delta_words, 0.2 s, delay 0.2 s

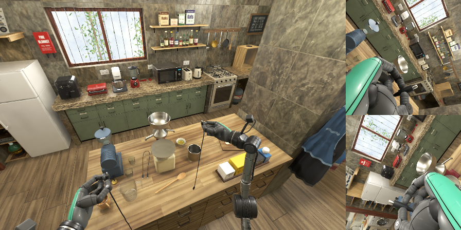R 131 435 517, -99 -5 9, 7 29 95, 0, tips 17 35 106, 19 56 107, 7 45 63, -10 44 56, -22 42 51. L -200 437 257, 70 -4 71, 67 -29 -68, 1, tips 18 -35 106, 20 -56 108, 6 -46 63, -10 -44 56, -23 -42 51. Base. Camera 1155, 0 58 81, 100 0 0

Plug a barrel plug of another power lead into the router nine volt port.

R left 1 up 1 near 1 tipaway 0 close 1t501509496i502491494m500500500r500500499l500500500 L left 1 near 1 tipaway 0 close 1t501491495i501509495m500500500r500500500l500500500 B510423500
